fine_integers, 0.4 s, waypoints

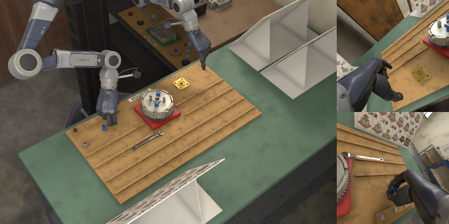R 394 -203 39, 0 0 -100, 77 -64 0, 8, tips 15 34 124, 24 57 125, 6 57 125, -10 43 56, -22 42 51. L 375 218 102, 3 0 -100, -100 0 -3, 56, tips 15 0 124, 15 -97 126, 6 -43 74, -10 -40 66, -21 -39 60. Base. Camera 1306 -699 1303, -49 42 -76, 61 79 3
39448,-20316,3862,28465,13246,-21,763,1478,3405,12400,2383,5656,12506,572,5680,12497,-997,4299,5585,-2198,4221,5057,37493,21815,10190,-22087,22031,-325,5561,1493,34,12434,1477,-9716,12555,607,-4338,7446,-956,-4019,6617,-2149,-3878,5964,0,0,0

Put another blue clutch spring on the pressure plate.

39941,-18012,8256,28563,13073,-17,0,1649,4560,11987,2289,4993,12294,622,5146,12300,-1026,4237,5613,-2147,4178,5086,37492,21822,10200,-22108,22026,-332,2857,1618,-1815,10672,1605,-7677,10759,599,-4325,7478,-960,-4015,6590,-2055,-3887,5958,1,-2,3
